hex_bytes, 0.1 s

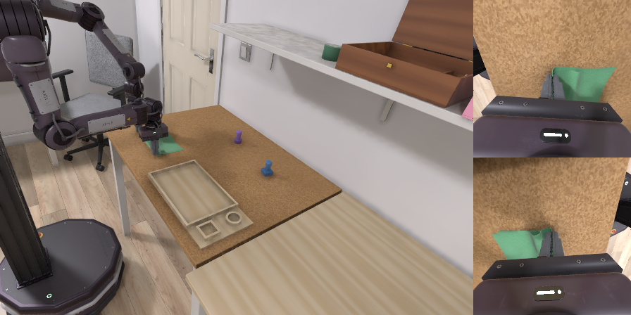R -277 691 1049, 2 100 2, -83 2 -56, 2. L -399 691 1230, 2 100 1, 83 -2 55, 2. Base. Camera 709, 6 54 84, 99 -11 0

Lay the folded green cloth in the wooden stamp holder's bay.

8168127708508057E8FFF7EB7CE76B7B380A7DBFFF800800800
